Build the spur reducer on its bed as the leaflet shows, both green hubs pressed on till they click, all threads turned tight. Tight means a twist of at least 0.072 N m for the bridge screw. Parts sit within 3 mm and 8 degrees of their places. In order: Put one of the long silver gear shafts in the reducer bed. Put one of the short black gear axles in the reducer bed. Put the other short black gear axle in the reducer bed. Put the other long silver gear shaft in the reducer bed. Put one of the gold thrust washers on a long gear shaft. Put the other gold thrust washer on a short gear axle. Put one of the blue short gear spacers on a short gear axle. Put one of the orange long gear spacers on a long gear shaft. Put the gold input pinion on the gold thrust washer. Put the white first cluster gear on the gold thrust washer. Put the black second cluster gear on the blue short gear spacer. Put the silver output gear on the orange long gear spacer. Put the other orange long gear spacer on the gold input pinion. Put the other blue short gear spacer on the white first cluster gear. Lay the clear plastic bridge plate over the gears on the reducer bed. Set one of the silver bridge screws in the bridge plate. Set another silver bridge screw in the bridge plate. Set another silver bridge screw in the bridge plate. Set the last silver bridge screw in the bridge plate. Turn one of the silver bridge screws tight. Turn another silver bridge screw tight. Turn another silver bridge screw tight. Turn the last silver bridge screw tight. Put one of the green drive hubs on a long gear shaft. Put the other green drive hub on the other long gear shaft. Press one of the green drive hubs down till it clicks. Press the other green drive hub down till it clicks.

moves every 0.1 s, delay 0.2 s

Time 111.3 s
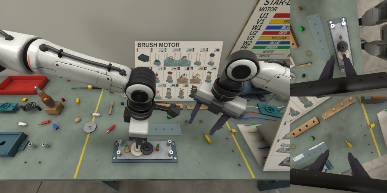C548 R546611307493599491580500440075e615552270 L487613299494600500492500400030e421525299 E500548

R437504504493510507500 L448502543502512510500e480493493
R437503506494511507500 L448502544503512509500
R437503505495511507500 L448502544503513509500
R436503505495510508500 L449502545504513510500
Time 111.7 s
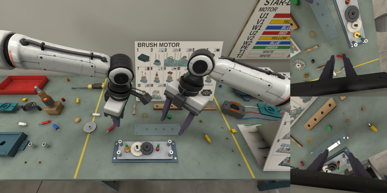C548 R517613309483597482569499428075e597558285 L464614318480598505474500403030e410523296 E500548

R437503506495510508500 L449502545505512510500e487498494
R437503506496511508500 L449502545505512509500e487499494
R437502506496511509500 L449501545505512508500e487500494
R437502507496510509500 L450501545505512508500e487503494
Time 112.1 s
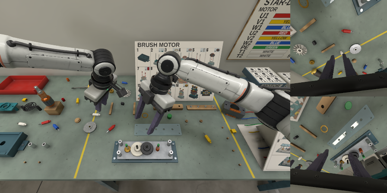C548 R489614311470593477557499418075e578563292 L441615338469594515457500410030e403523293 E500548

R437503508497510509500 L451501546506513508500e489504495
R436502508497511509500 L450502545506513508500e489505495
R437502508497511509500 L451501545507513508500e487510494
R438503508498511509500 L451502546507512507500e486516493
